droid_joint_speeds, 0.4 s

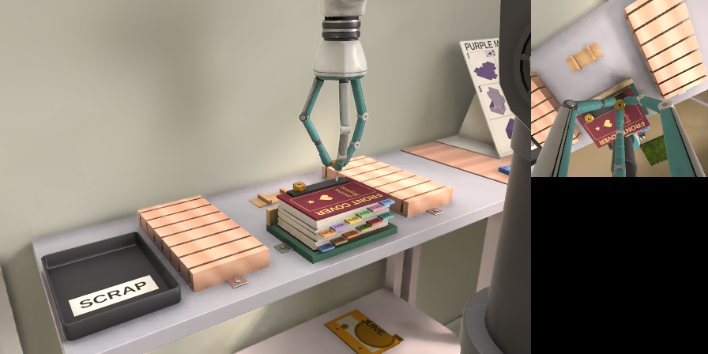R joints 66 51 -99 110 65 -70 -149, 497 -231 886, 0 0 -100, -84 -54 0, 15, tips 0 -14 199, 13 7 199, -11 7 199. Torso joints 532. Base. Camera -93 255 1144, 81 -47 -35, -51 -86 -2

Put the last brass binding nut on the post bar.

[0.02, 0.00, -0.02, 0.00, 0.00, 0.01, 0.01, 1.00, 0.000, 0.000, 0.000, 0.000, 0.000, 0.000, 0.000, 0.000, 0.000, 0.000, 0.000, 0.000, 0.000]
